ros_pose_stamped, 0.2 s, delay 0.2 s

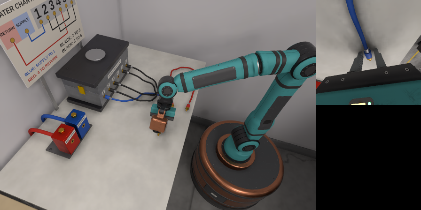R 622 49 15, 12 35 -93, -95 32 0, 32. Camera 741 577 821, -12 -64 -76, -99 11 6
pose: {position: {x: 0.6223, y: 0.0494, z: 0.0149}, orientation: {x: -0.574, y: 0.797, z: 0.108, w: 0.153}}
gripper: {position: 0.0325}

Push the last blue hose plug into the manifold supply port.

pose: {position: {x: 0.6220, y: 0.0493, z: 0.0139}, orientation: {x: -0.575, y: 0.797, z: 0.107, w: 0.153}}
gripper: {position: 0.0005}
